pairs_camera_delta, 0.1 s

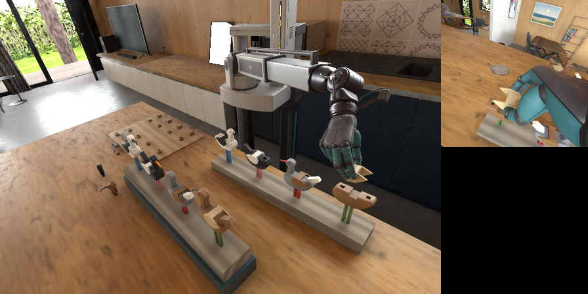R 324 56 590, 33 93 15, -72 35 -60, 35, tips 15 20 122, 24 70 123, 6 70 123, -8 28 65, -16 31 56. Base. Camera 1541, -11 -83 -54

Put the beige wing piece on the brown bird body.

position x=-1 y=+0 z=+0 rotation rx=-0.1 ry=+0.0 rz=+0.0 grip=-15 thumb thumb_x=+1 thumb_y=+10 thumb_z=-2 index index_x=-1 index_y=-6 index_z=-1 middle middle_x=+0 middle_y=-6 middle_z=-2 ring ring_x=+0 ring_y=+0 ring_z=-1 little little_x=+0 little_y=+0 little_z=+2 | base forward=+2 left=+6 turn_left=+0.0
